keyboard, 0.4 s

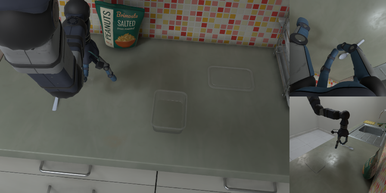R -168 865 881, 0 100 0, -100 0 8, 150, tips 0 -94 143, 8 0 145, 0 92 144, -8 0 145. Base. Camera 965, 2 74 68, 100 -3 0

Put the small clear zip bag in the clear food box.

> d77 r4 s21
